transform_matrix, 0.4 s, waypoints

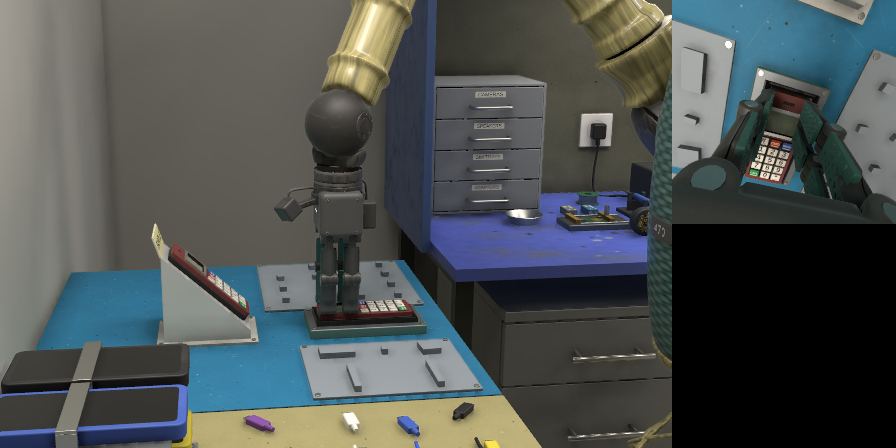R 622 -52 43, 1 0 -100, 3 -100 0, 32. Camera 753 1124 440, -11 -96 -25, -99 11 0
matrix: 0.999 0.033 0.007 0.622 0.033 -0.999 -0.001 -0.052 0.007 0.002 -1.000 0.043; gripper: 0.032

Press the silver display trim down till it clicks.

matrix: 0.999 0.032 0.007 0.621 0.032 -0.999 0.000 -0.053 0.007 0.000 -1.000 0.030; gripper: 0.030
